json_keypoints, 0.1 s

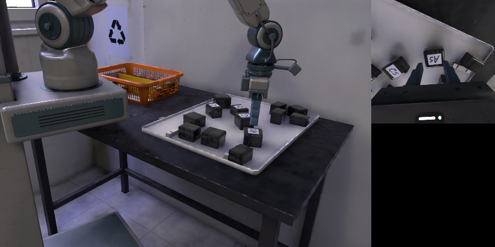R 451 -335 83, 0 0 -100, -73 -68 0, 45. Base. Camera -158 -853 379, 54 75 -38, 82 -58 3
{"arm": {"points": [451.2, -335.8, 202.8, 475.3, -313.1, 82.9, 427.5, -357.9, 82.7]}, "base": [0.0, 0.0, 0.000]}

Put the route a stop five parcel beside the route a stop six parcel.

{"arm": {"points": [449.9, -339.9, 201.8, 474.1, -317.1, 82.0, 427.0, -362.6, 81.7]}}
